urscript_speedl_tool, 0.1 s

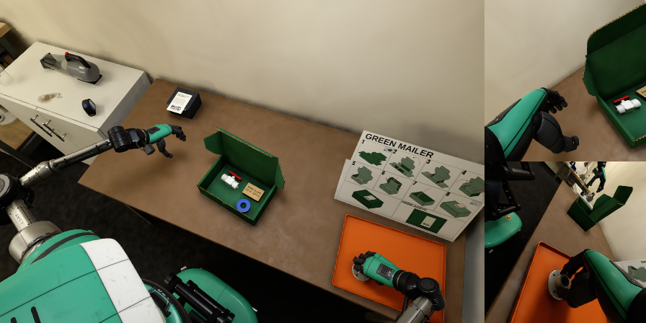R 334 996 113, -2 99 13, -80 -10 60, 21, tips 15 30 124, 20 65 125, 4 66 125, -13 60 122, -28 62 110. L -305 831 530, 24 97 -1, -53 12 -84, 63, tips 15 -8 124, 21 -86 125, 4 -86 125, -13 -86 122, -27 -88 109. Base. Camera 1027, -6 87 48, 100 7 0

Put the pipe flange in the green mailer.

speedl(in_tool([-0.018, 0.053, -0.204, 0.00, 0.00, 0.00]), a=5) # right
rq_move(239) # right
set_thumb([0.000, 0.012, -0.011]) # right
set_index([0.000, -0.009, 0.000]) # right
set_middle([0.000, 0.000, 0.000]) # right
set_ring([0.000, 0.000, 0.000]) # right
set_little([0.000, 0.000, 0.000]) # right
speedl(in_tool([0.000, 0.000, 0.000, 0.00, 0.00, 0.00]), a=5) # left
rq_move(88) # left
set_thumb([0.000, 0.000, 0.000]) # left
set_index([0.000, 0.000, 0.000]) # left
set_middle([0.000, 0.000, 0.000]) # left
set_ring([0.000, 0.000, 0.000]) # left
set_little([0.000, 0.000, 0.000]) # left
set_base([0.000, 0.000, 0.00])
